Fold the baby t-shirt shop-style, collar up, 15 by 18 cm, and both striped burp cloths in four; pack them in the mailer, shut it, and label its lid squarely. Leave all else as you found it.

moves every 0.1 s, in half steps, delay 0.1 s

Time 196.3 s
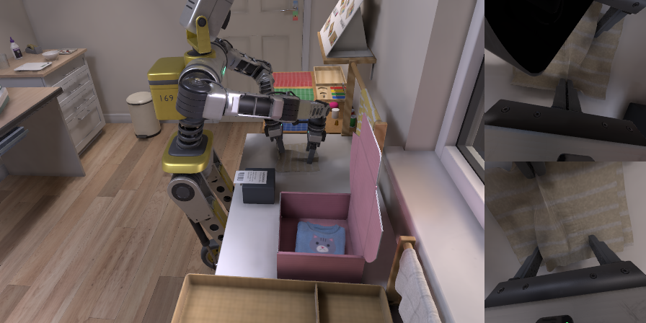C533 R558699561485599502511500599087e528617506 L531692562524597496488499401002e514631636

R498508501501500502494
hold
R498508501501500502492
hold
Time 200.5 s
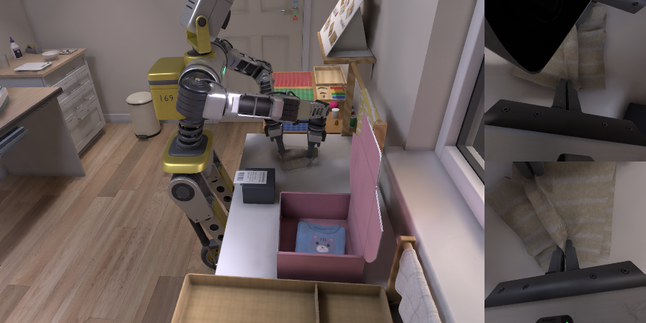C533 R558699562484599503512499599004e527617506 L531692562524597496488499401002e514631636

hold
hold
hold
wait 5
R499498498 L501492502
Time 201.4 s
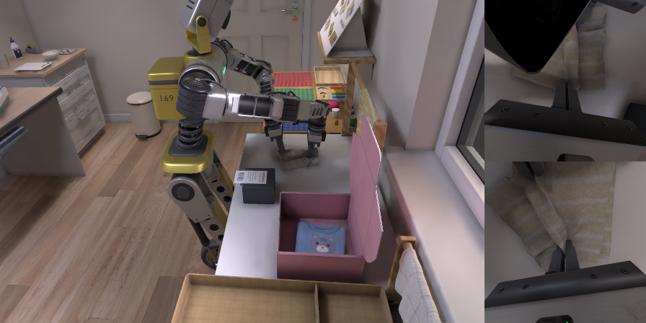C533 R558699562485599503512499599004e528617506 L531692562524597496488499401002e514631636

R499488498 L502480504
R502472495498498501500 L502468504500498500500
R502458495 L502460504
R504450491500500500500 L503450501
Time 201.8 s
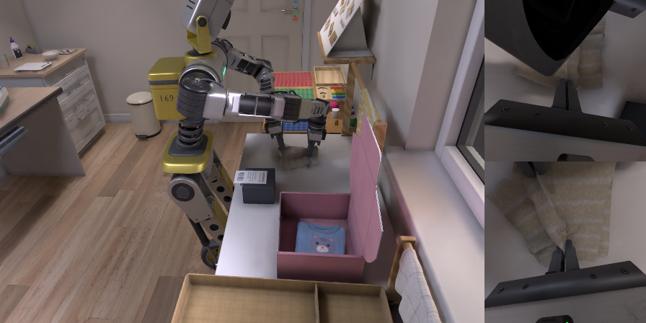C533 R558695561484599502511500599004e530613504 L531686563524597496489499401002e514628637

R506446486500504500500 L506444499502504499500
R509442482500508500500 L508442494502508499500
R508442480499510503500 L510444488501510502500
R509444478499510503500 L511446486501510502500e527472491
